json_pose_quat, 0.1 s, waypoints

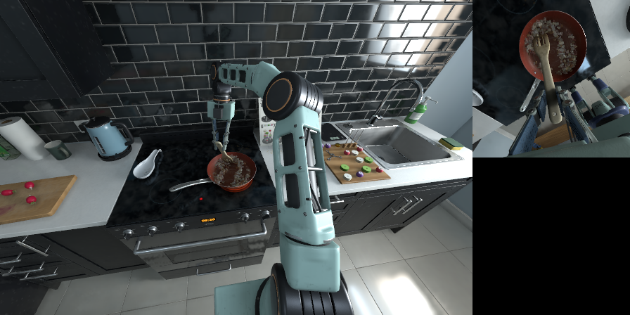R 576 108 231, -23 10 -97, -36 -93 -1, 23. Base. Camera 3 122 671, 74 -11 -67, -14 -99 0
{"arm": {"position": [0.576, 0.108, 0.231], "rotation": [0.029, -0.975, 0.182, 0.122], "gripper": 0.023}, "base": [0.000, 0.000, 0.000]}

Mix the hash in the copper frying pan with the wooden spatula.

{"arm": {"position": [0.562, 0.115, 0.236], "rotation": [0.016, -0.988, 0.079, 0.133], "gripper": 0.000}}
